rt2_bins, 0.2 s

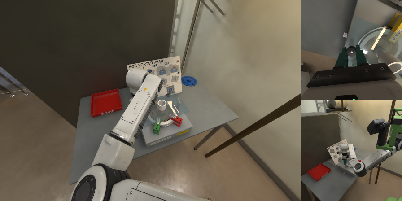R 819 26 976, 0 0 -100, 30 -95 0, 27. Base. Camera 509 154 1444, 57 -35 -75, -52 -85 0

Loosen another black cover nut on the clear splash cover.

0 128 128 128 129 128 220 255 128 128 128
